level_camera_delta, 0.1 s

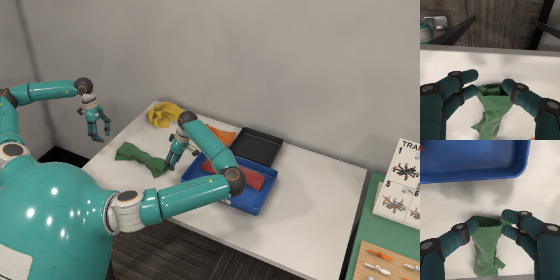R -92 1093 1175, -23 97 9, -44 -2 -90, 30, tips 0 -24 145, 12 23 146, -12 23 146. L -399 1091 1324, 23 97 -10, 43 -1 90, 31, tips 0 25 146, 12 -23 146, -12 -23 147. Base. Camera 1163, 3 64 77, 100 -5 0

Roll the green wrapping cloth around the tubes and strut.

R492500499500493496496t500502500i500498500m500498500 L508500491502507503495t500498500i500502500m500502500 B500500500
